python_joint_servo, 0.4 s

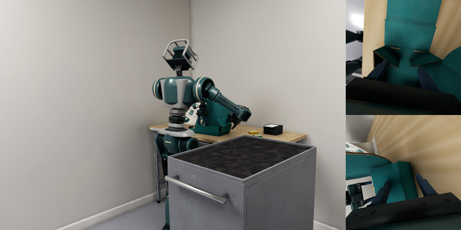R joints 34 48 -50 99 81 -46 35, 499 -134 92, 34 67 -66, 3 -71 -71, 68. L joints 76 33 -94 95 -102 82 -29, 456 129 89, -2 3 -100, 100 -4 -2, 78. Torso joints 494. Base. Camera -1516 -1424 533, 71 69 -14, 70 -72 -3
right.servo_j([0.597, 0.829, -0.867, 1.728, 1.415, -0.806, 0.610])
right.gripper.move(0.068)
left.servo_j([1.333, 0.571, -1.642, 1.661, -1.786, 1.423, -0.499])
left.gripper.move(0.078)
torso.move(0.494)
base.move(0.000, 0.000, 0.000)

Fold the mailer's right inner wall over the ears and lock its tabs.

right.servo_j([0.642, 0.760, -0.917, 1.760, 1.311, -0.804, 0.752])
left.servo_j([1.319, 0.570, -1.650, 1.653, -1.796, 1.406, -0.501])
